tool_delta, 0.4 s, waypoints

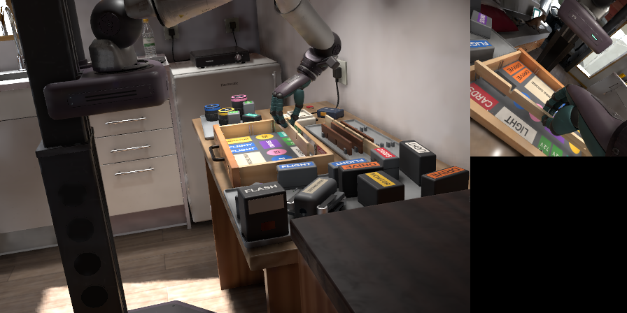R 113 345 1308, -9 100 -3, -96 -10 -26, 4, tips 15 38 123, 21 57 125, 4 56 125, -13 54 121, -28 55 110. Base. Camera 1195, -3 31 95, 100 10 0

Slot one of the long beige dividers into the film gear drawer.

R503500504500499500496t500502499i500499500m500501500r500500501l500501500 B500501500
